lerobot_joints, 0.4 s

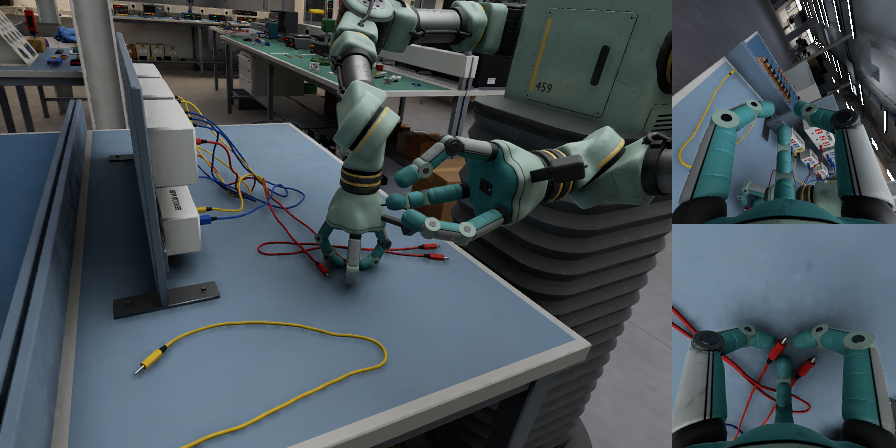R joints 91 3 -117 77 -103 75 -131, 518 23 1, 0 0 -100, 100 3 0, 26, tips 0 -21 132, 18 10 132, -18 11 133. L joints 87 53 -116 134 6 -90 -46, 568 204 215, 98 -14 -11, 10 -2 99, 27, tips 0 21 147, 19 -10 147, -18 -11 147. Torso joints 402. Base. Camera 818 523 384, -42 -79 -46, -90 43 8
{"right_j1.pos": 91.1, "right_j2.pos": 2.7, "right_j3.pos": -117.4, "right_j4.pos": 76.6, "right_j5.pos": -103.3, "right_j6.pos": 75.0, "right_j7.pos": -130.5, "right_grip.pos": 18, "right_thumb_x.pos": 0.0, "right_thumb_y.pos": -20.9, "right_thumb_z.pos": 132.1, "right_index_x.pos": 17.7, "right_index_y.pos": 10.2, "right_index_z.pos": 132.5, "right_middle_x.pos": -18.3, "right_middle_y.pos": 10.6, "right_middle_z.pos": 132.7, "left_j1.pos": 87.1, "left_j2.pos": 53.3, "left_j3.pos": -115.5, "left_j4.pos": 134.1, "left_j5.pos": 6.4, "left_j6.pos": -89.8, "left_j7.pos": -46.4, "left_grip.pos": 19, "left_thumb_x.pos": 0.0, "left_thumb_y.pos": 21.4, "left_thumb_z.pos": 147.0, "left_index_x.pos": 18.5, "left_index_y.pos": -10.4, "left_index_z.pos": 146.6, "left_middle_x.pos": -18.4, "left_middle_y.pos": -10.7, "left_middle_z.pos": 146.9, "t1.pos": 401.8, "forward.pos": 0.0, "left.pos": 0.0, "turn_left.pos": 0.0}

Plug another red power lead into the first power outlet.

{"right_j1.pos": 90.8, "right_j2.pos": 2.6, "right_j3.pos": -117.4, "right_j4.pos": 76.3, "right_j5.pos": -103.4, "right_j6.pos": 74.9, "right_j7.pos": -130.6, "right_grip.pos": 12, "right_thumb_x.pos": 0.0, "right_thumb_y.pos": -16.4, "right_thumb_z.pos": 132.1, "right_index_x.pos": 13.7, "right_index_y.pos": 8.2, "right_index_z.pos": 132.5, "right_middle_x.pos": -14.3, "right_middle_y.pos": 8.1, "right_middle_z.pos": 132.7, "left_j1.pos": 87.0, "left_j2.pos": 53.3, "left_j3.pos": -115.6, "left_j4.pos": 134.1, "left_j5.pos": 6.4, "left_j6.pos": -89.7, "left_j7.pos": -46.4, "left_grip.pos": 19, "left_thumb_x.pos": 0.0, "left_thumb_y.pos": 22.2, "left_thumb_z.pos": 146.3, "left_index_x.pos": 18.7, "left_index_y.pos": -10.8, "left_index_z.pos": 146.9, "left_middle_x.pos": -19.1, "left_middle_y.pos": -10.6, "left_middle_z.pos": 146.9, "t1.pos": 401.8, "forward.pos": 0.0, "left.pos": 0.0, "turn_left.pos": 0.0}
